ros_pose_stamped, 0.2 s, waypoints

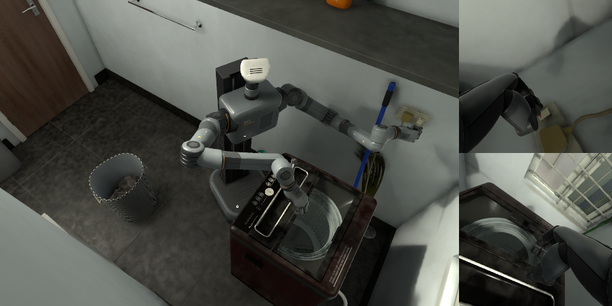R 571 -82 1095, -7 -2 -100, 94 33 -8, 32, tips 17 23 123, 26 71 125, 6 71 124, -15 71 121. L 536 635 1144, -34 92 -18, -94 -34 1, 0, tips 25 -43 81, 23 -47 124, 6 -44 75, -13 -40 66. Base. Camera 890 -563 2237, -50 26 -83, 48 88 -1
right_pose: {position: {x: 0.5713, y: -0.0823, z: 1.0955}, orientation: {x: -0.580, y: -0.814, z: 0.030, w: 0.024}}
right_gripper: {position: 0.0316}
right_thumb: {thumb_x: 0.0169, thumb_y: 0.0228, thumb_z: 0.1230}
right_index: {index_x: 0.0257, index_y: 0.0706, index_z: 0.1245}
right_middle: {middle_x: 0.0056, middle_y: 0.0711, middle_z: 0.1242}
right_ring: {ring_x: -0.0147, ring_y: 0.0711, ring_z: 0.1209}
left_pose: {position: {x: 0.5363, y: 0.6351, z: 1.1443}, orientation: {x: -0.625, y: 0.444, z: 0.528, w: 0.364}}
left_gripper: {position: 0.0000}
left_thumb: {thumb_x: 0.0246, thumb_y: -0.0433, thumb_z: 0.0807}
left_index: {index_x: 0.0235, index_y: -0.0469, index_z: 0.1237}
left_middle: {middle_x: 0.0056, middle_y: -0.0437, middle_z: 0.0747}
left_ring: {ring_x: -0.0131, ring_y: -0.0402, ring_z: 0.0665}
base: {forward: 0.0000, left: 0.0000, turn_left: 0.000}

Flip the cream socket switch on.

right_pose: {position: {x: 0.5714, y: -0.0828, z: 1.0954}, orientation: {x: -0.580, y: -0.814, z: 0.030, w: 0.024}}
left_pose: {position: {x: 0.5334, y: 0.6821, z: 1.1443}, orientation: {x: -0.598, y: 0.458, z: 0.525, w: 0.397}}
left_thumb: {thumb_x: 0.0237, thumb_y: -0.0447, thumb_z: 0.0799}
left_index: {index_x: 0.0235, index_y: -0.0479, index_z: 0.1237}
left_middle: {middle_x: 0.0056, middle_y: -0.0440, middle_z: 0.0755}
left_ring: {ring_x: -0.0129, ring_y: -0.0402, ring_z: 0.0664}
